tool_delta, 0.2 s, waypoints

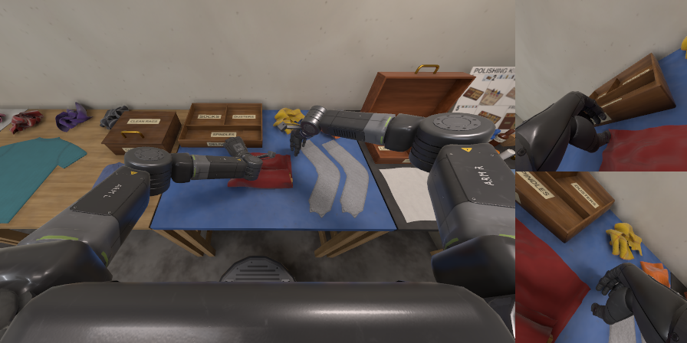R 164 569 511, 2 98 -21, -8 21 98, 24, tips 15 27 125, 21 66 125, 4 66 126, -13 67 122, -28 69 109. L -98 587 539, -26 82 50, 37 57 -74, 21, tips 15 -29 124, 21 -65 125, 4 -65 125, -13 -65 121, -28 -67 110. Base. Head 0 54. Camera 624, 0 82 57, 100 0 0

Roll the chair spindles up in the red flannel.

R500502502501500500501t500499500i500500500m500500500r500500500l500500500 L501503505502499498500t500500500r500500500l500500500 B500500500
